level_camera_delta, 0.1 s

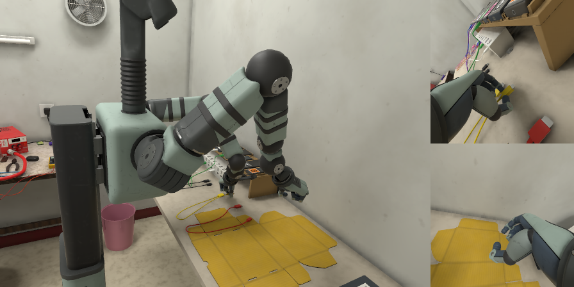R 279 448 800, 1 89 45, 100 1 -4, 14, tips 14 21 91, 14 58 92, 5 36 63, -8 34 55. L 106 625 1094, 11 99 5, 39 0 -92, 3, tips 15 -28 90, 15 -48 92, 5 -38 53, -8 -35 47. Base. Camera 647, 3 33 94, 100 -8 0

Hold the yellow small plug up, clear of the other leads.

R487500496495518500499t500500500i500500500m500500500r500500499 L479481517500508500497t502490496i502510495m500500500r499499499
